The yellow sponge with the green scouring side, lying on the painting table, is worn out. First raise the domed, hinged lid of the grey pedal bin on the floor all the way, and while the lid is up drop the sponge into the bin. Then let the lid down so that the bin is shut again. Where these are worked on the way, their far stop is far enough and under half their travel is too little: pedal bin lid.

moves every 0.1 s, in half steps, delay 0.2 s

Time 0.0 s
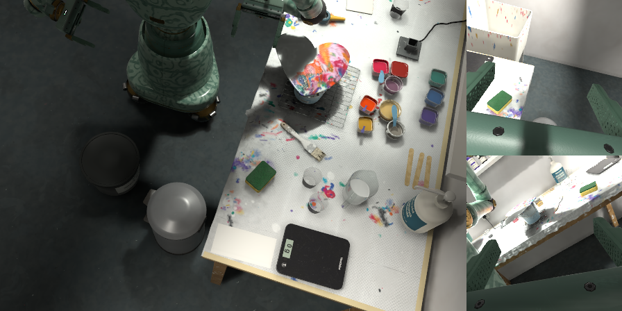C569 R415842484593507463463532413110e351886557 L533795445475529407403501526110e588837508

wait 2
L500502498
L499504494502502500500
L500506490506504501500
R500498502 L498510486508506501500e497504491
L497514481508508499500e496506489
L497516477510508500500e498508490
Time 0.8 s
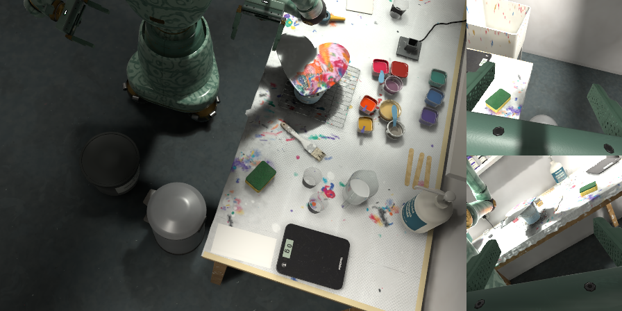C569 R415842484593507463463532413110e351886557 L532797442473532409404499529110e587837507

L496520473512510502500e494506487
L492524471512512502500e494508487
L493528467512514502500e492506487
L492532462514514502500e491508482
L488536460516516500500e490508476
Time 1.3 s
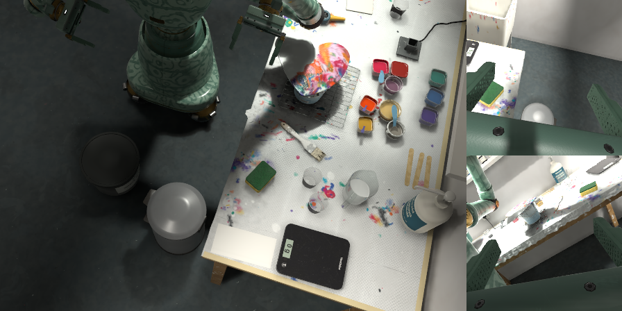C569 R415842484593507463463532413110e351886557 L531804434463541417408495539110e586839503

L484540459516516500500e490506476
L482544457516516502500e489506478
L482548457516518502500e489506480
L480552457516518500500e487506478
L479556454516518500500e486504474
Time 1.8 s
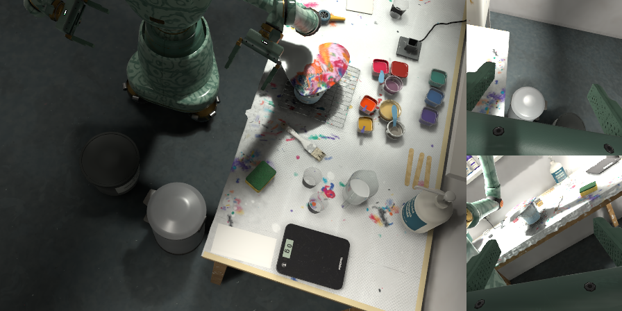C569 R415842484593508463463532413110e351886557 L526814423451552430415488551110e583840498

L477560454516518500500e486502474
L476562456514518500500e484500473
L478564458512516500500e484498473
L480566458512514498500e484496473
L482568459513512496500e484492473
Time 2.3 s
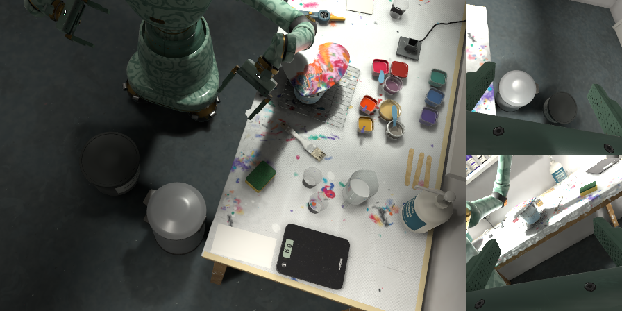C569 R415842484593507463463532413110e351886557 L519833409439562450426478564110e578840490

L488568462511512496500e486490476
L493568465511510496500e485490477
L501566468509508493500e485486477
L507566469507506491500e487484480
L515564470505504491500e487484480
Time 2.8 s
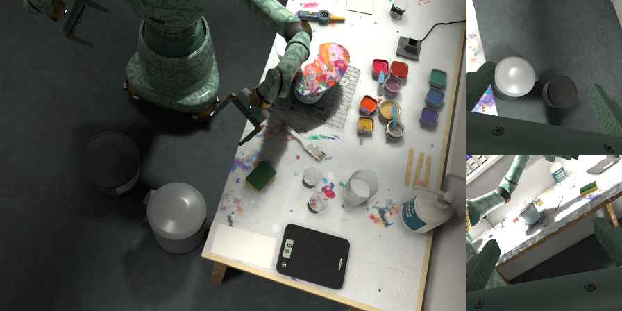C569 R415842484593508463463532413110e351886557 L515850399437569464432474569110e575839484

L523558471504504488500e489482482
L530552474504502486500e490478486
L536548477502500486500e490482486
L542544478500498486500e492482489
L548538479500498486500e492484489
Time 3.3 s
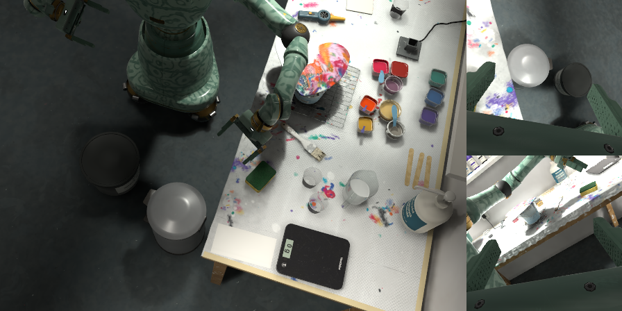C569 R415842484593507463463532413110e351886557 L522868390445578470432479571110e570833478

L551530482500498486500e493482491
L551524484498496486500e497480495
L553518486498496486500e495482493
L552514488498496488500e496484497
L548510489498496488500e498486500
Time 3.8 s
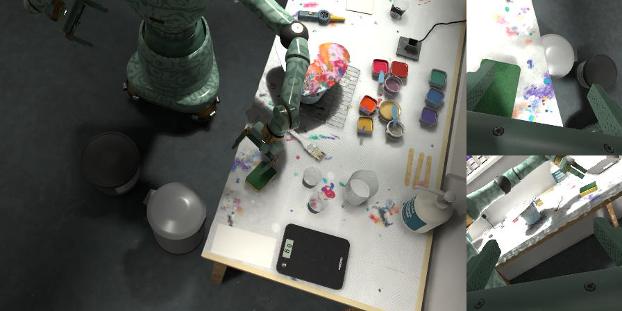C569 R415842484593507463463532413110e351886557 L536876385457584468428489569110e568828475

L544506493498498488500e498488500
L537502494497498491500e498488498
L531500495497498493500e498490498
L525500496499498494500e498494500
L516498498499498496500e500496500
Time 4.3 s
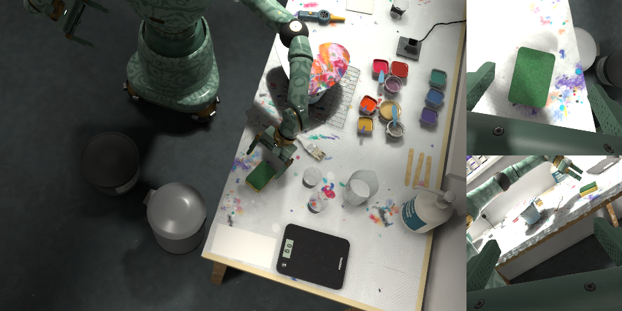C569 R415842484593507463463532413110e351886557 L547878382465587465426497567110e568825474

L508500499
L504498501500500498500
hold
hold
L500500502
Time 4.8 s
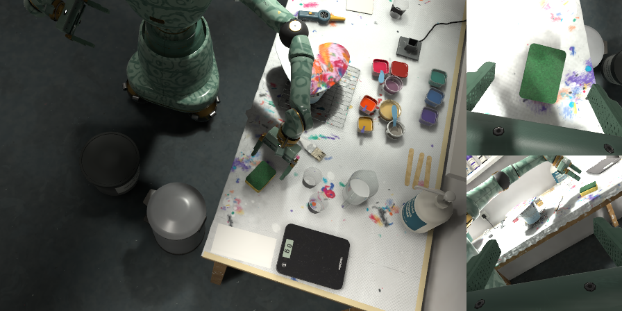C569 R415842484593507463463532413110e351886557 L550878382468588464426500567110e568824474

L498506500500500500490
L492526497
L485548492500502500500
L482568485
L480576485500502500500
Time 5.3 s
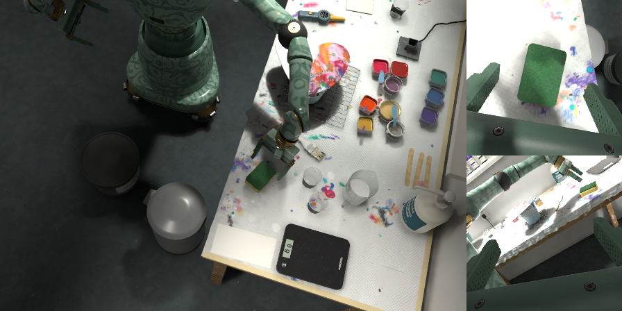C569 R415842484593507463463532413110e351886557 L549882381468588465426500567100e567825474

L485566490
L493548495
L496532497
L498520498
L498508498
